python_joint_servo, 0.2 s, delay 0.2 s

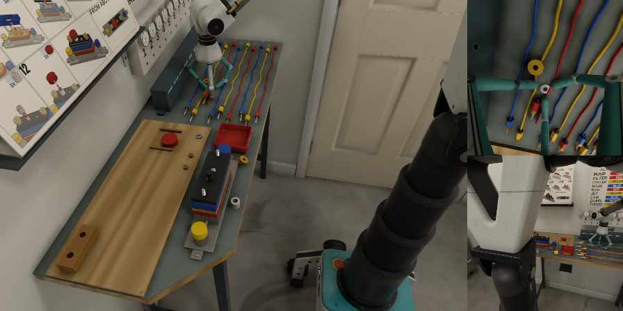R joints 79 46 -114 76 89 -56 -135, 610 -385 -27, 0 0 -100, -98 21 0, 31, tips 0 -22 168, 19 11 167, -19 11 167. Torso joints 502. Base. Camera 317 540 663, 16 -68 -72, -98 -21 -3
arm.servo_j([1.373, 0.798, -1.995, 1.330, 1.558, -0.982, -2.360])
arm.gripper.move(0.031)
arm.move_thumb(0.000, -0.022, 0.168)
arm.move_index(0.019, 0.011, 0.167)
arm.move_middle(-0.019, 0.011, 0.167)
torso.move(0.502)
base.move(0.000, 0.000, 0.000)

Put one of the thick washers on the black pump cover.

arm.servo_j([1.362, 0.791, -1.993, 1.315, 1.558, -0.975, -2.366])
arm.move_index(0.019, 0.011, 0.168)
